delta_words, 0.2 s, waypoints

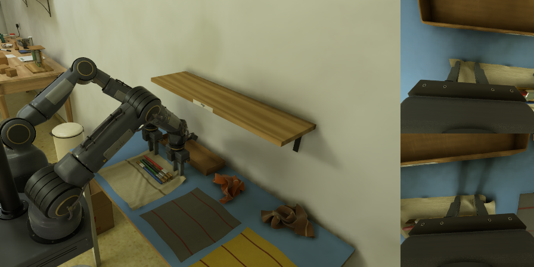R -53 770 1061, 5 100 5, 66 0 -75, 33. L -183 770 1216, 5 100 5, 66 0 -75, 33. Base. Camera 784, 3 48 88, 100 -6 0

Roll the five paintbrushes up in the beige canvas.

R left 1 down 4 near 1 tipaway 0 close 1 L down 5 open 3 B500500500
